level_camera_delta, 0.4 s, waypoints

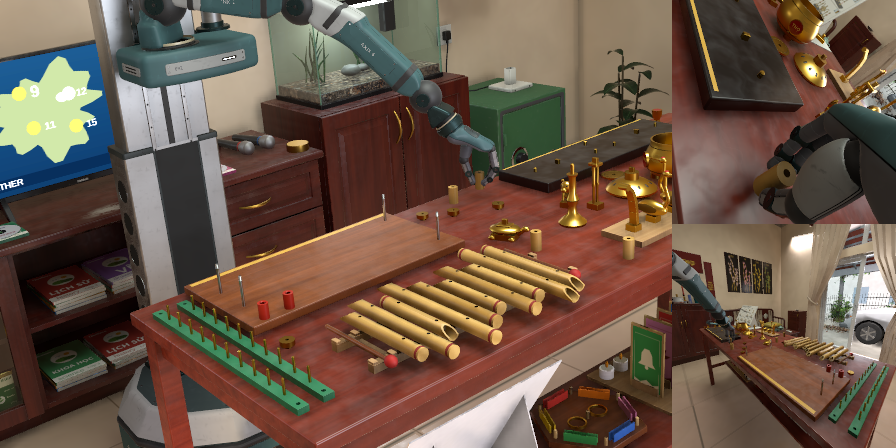R 269 728 2111, 0 100 0, 97 0 -26, 13, tips 15 31 124, 24 61 125, 6 57 125. Base. Camera 1551, -4 36 93, 100 10 0

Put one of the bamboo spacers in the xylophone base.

R475428475500500501487t501508498i499495498m500497498
